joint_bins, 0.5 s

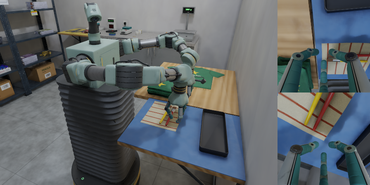R joints 104 22 -109 90 -105 91 -140, 531 -94 81, 0 0 -100, 100 -3 0, 31, tips 0 -24 147, 20 12 146, -20 12 146. L joints 101 28 -104 91 -111 98 -30, 535 134 86, 0 0 -100, 47 -88 0, 32, tips 0 24 147, 21 -12 147, -21 -12 147. Torso joints 303. Base. Camera 637 -854 628, -33 81 -48, 93 38 0

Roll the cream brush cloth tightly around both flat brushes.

121 128 126 128 124 121 132 57 128 128 128 128 128 128 128 128 128 119 128 127 127 124 120 133 58 128 128 128 128 128 128 128 128 128 128 128 128 128
